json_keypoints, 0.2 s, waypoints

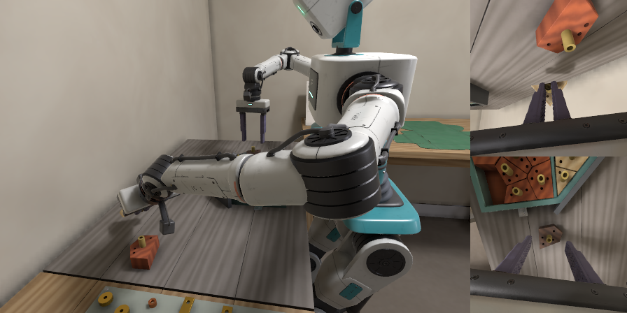R 346 -245 93, 0 0 -100, 96 -29 0, 72. L 587 273 77, 57 -51 -64, 67 74 0, 13. Base. Camera 235 804 452, 17 -91 -38, -99 -16 -4
{"right": {"points": [346.0, -244.8, 212.6, 302.0, -231.4, 92.7, 390.0, -257.9, 92.6]}, "left": {"points": [518.3, 334.4, 154.2, 597.9, 284.9, 77.4, 576.0, 260.6, 77.4]}, "base": [0.0, 0.0, 0.000]}

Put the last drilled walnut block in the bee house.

{"right": {"points": [345.9, -244.9, 212.7, 301.9, -231.5, 92.7, 389.9, -258.0, 92.7]}, "left": {"points": [508.8, 302.8, 206.2, 577.3, 260.7, 116.7, 564.9, 245.0, 116.8]}}
